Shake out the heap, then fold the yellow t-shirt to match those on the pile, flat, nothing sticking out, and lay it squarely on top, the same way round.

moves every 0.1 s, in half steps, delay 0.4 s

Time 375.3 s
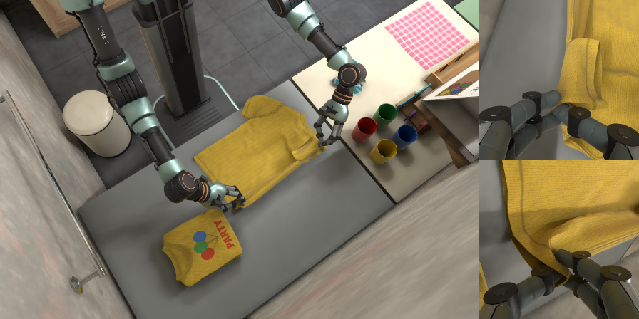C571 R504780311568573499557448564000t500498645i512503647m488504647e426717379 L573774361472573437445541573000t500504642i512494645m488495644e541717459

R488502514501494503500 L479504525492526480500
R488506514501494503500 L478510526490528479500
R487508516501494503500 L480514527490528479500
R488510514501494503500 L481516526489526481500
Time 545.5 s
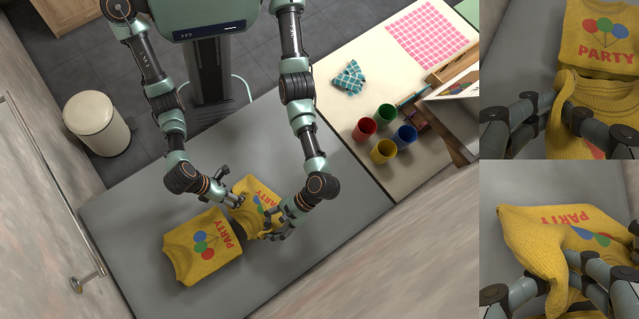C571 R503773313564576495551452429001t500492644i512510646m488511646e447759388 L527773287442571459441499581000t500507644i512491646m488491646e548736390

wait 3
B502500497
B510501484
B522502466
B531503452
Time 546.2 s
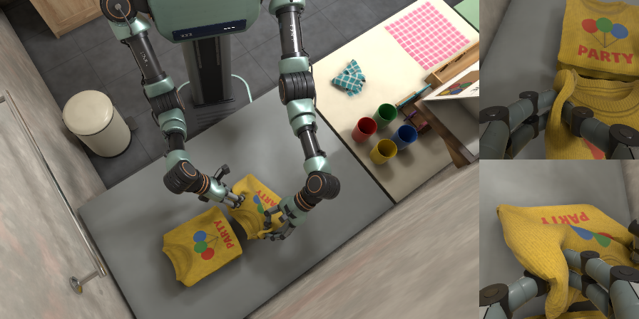C571 R503773313564576495551452429001t500492644i512510646m488511646e447759388 L527773287442571459441499581000t500507644i512491646m488491646e548736390

B534503449
B527503459
B515501477
Rt500508497
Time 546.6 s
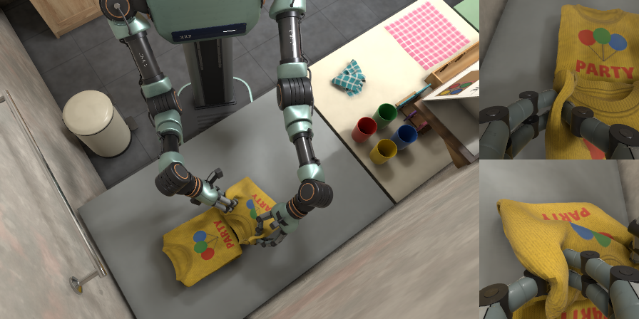C571 R495772308564576490547452426001t500492644i512510646m488511646e445759385 L518772280440571462446499584000t500507644i512491646m488491646e546736383

hold
hold
hold
hold
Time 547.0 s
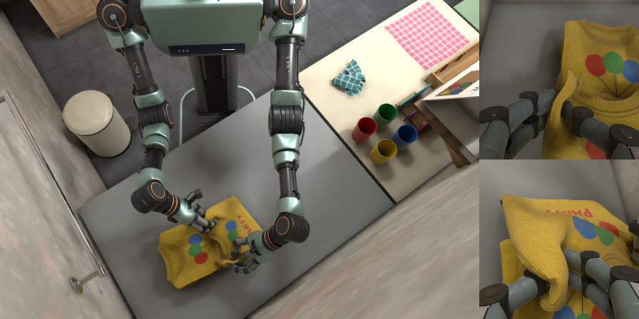C571 R482774295563576485539452421001t500492644i512510646m488511646e439759379 L501774265437571470455498589000t500507644i512491646m488492646e539736365

hold
hold
hold
hold
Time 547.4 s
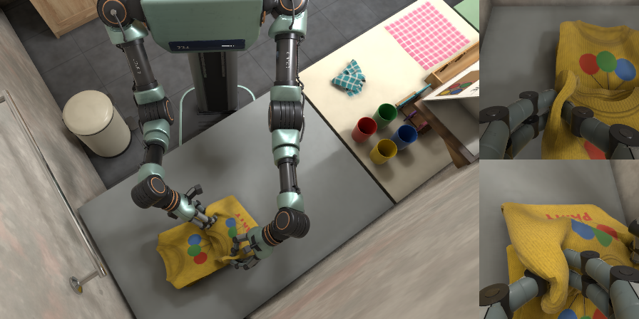C571 R482773297563576485539452422001t500492644i512510646m488511646e438759379 L502773267437571469455499589000t500507644i512491646m488492646e538736365

hold
R496490500500500502500 L496490500
R494482500498502506500 L494482500
R492478498498502506500 L490478500
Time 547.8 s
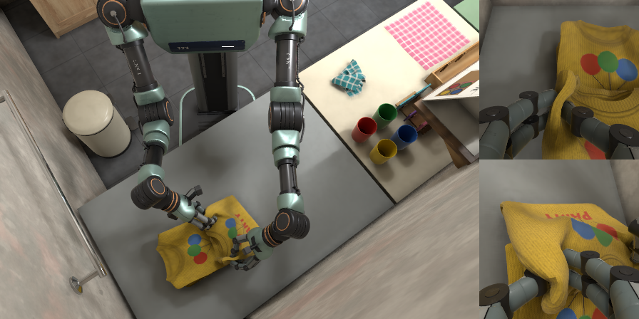C571 R482773297563576485539452422001t500492644i512510646m488511646e438759379 L502773267437571469455499589000t500507644i512491646m488492646e538736365

R492482498498502506500 L490482498
R488484498498502508500 L488484496
R488488496498502508500 L488488498
R488490496498502508500 L486490498498500500500
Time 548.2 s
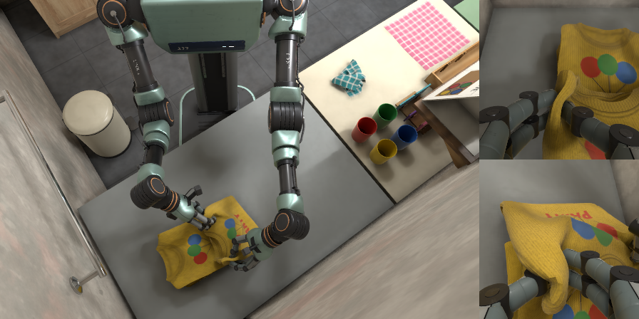C571 R481771296561578484540452422001t500492644i512510646m488511646e439758379 L501771267437571469455499589000t500507644i512491646m488492646e538736365

R488492496498502508500 L486492498496498498500
R486494496498502508500 L484494495494498498500
R484494495498504508500 L484494495494498496500
R484496495498504510500 L482494495494498498500
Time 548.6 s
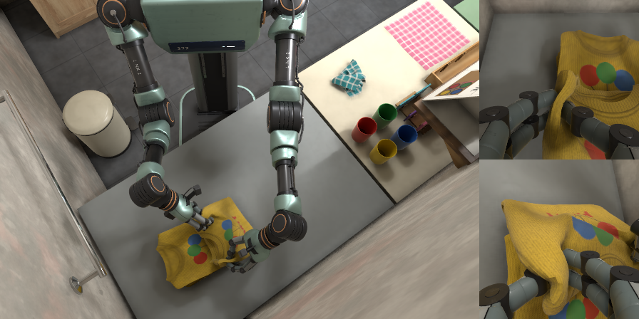C571 R479768295557580482541453422001t500492644i512510646m488511646e439757377 L499769265437571469455499589000t500507644i512491646m488492646e537733364

R484494493496502510500 L480494495494498498500
R482494493496502508500 L480498495494498498500
R480496493498504508500 L480496493496498496500
R480496491498504510500 L478496493496498498500
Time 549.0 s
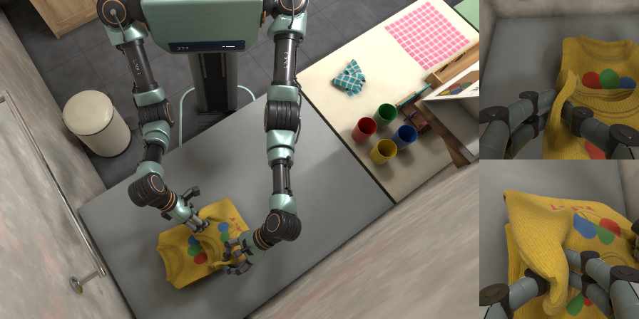C571 R476768294552583480542455421001t500492644i512510646m488511646e439756376 L496768263438571466454503589000t500507644i512491646m488492646e535732363

R480496491498502508500 L478494493494498498500
R486498496498500506500 L486498500
hold
L500498504
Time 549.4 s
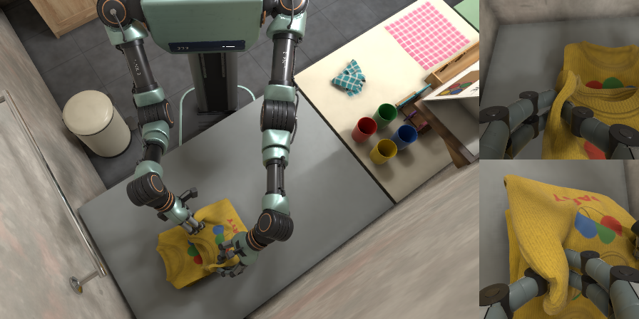C571 R473767292546586477543456421001t500492644i512510646m488511646e439755376 L491768261440571462453507588000t500507644i512491646m488491646e532732363

hold
hold
hold
hold
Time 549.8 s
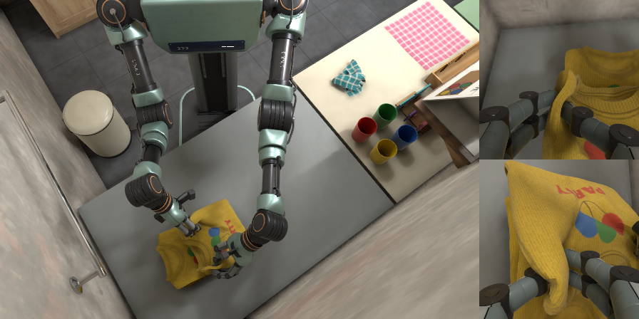C571 R470767290542587476545456422001t500492644i512510646m488511646e439754375 L489768260441570461452509587000t500507644i512491646m488491646e531731363

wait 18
B502496499
B507487497
R498498502 B512478494
B513477494
B509485495
hold
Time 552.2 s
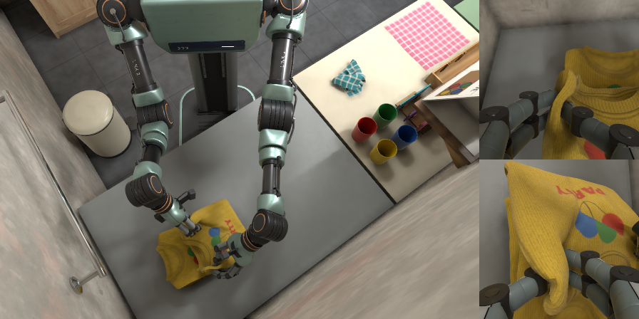C571 R470767290542587476545457422001t500492644i512510646m488511646e438754375 L489768260441570461452509587000t500507644i512491646m488491646e530731363

hold
hold
hold
hold
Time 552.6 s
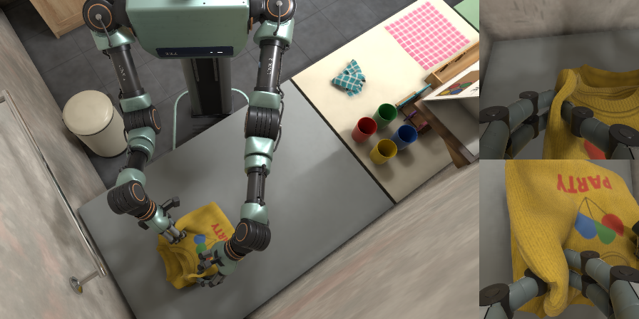C571 R458768285543587475543457421001t500492644i512510646m488511646e429754370 L477768255441571462454509588000t500507644i512491646m488492646e521731357

hold
hold
hold
hold
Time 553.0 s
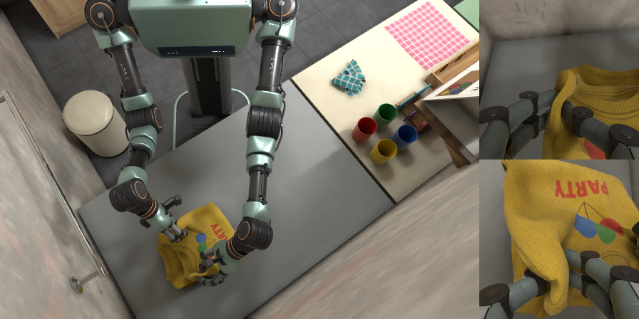C571 R461767286542587475544456421001t500492644i512510646m488511646e430754371 L479767256440570461453509588000t500507644i512491646m488491646e521731358

hold
hold
hold
hold
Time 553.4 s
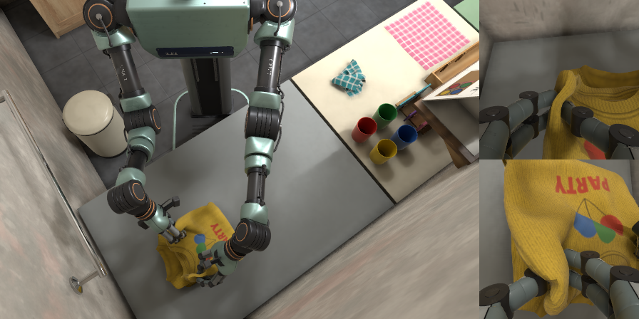C571 R460767286542587475543456421001t500492644i512510646m488511646e430754370 L478768255440570462454509588000t500507644i512491646m488491646e521731357

hold
hold
hold
hold
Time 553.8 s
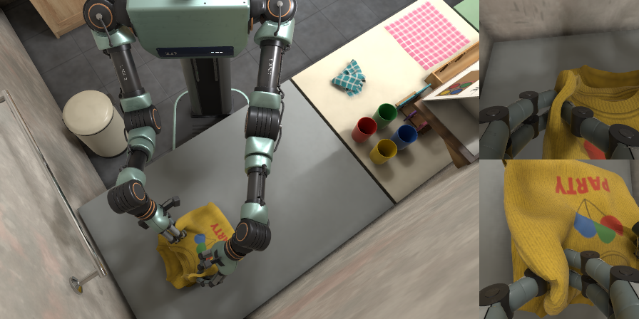C571 R460767286542587475543457421001t500492644i512510646m488511646e430754370 L478768255440570462453509588000t500507644i512491646m488492646e521731357

B501503496
B504510485
B507519473
B508521469
B505515479
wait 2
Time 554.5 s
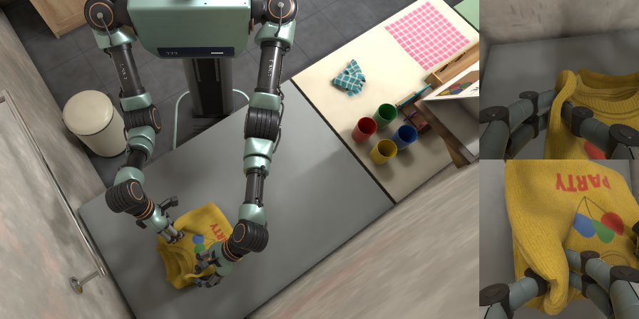C571 R457767286542587474541456420001t500492644i512510646m488511646e430754371 L475767255439570463456509589000t500507644i512491646m488492646e521731356

hold
hold
hold
hold
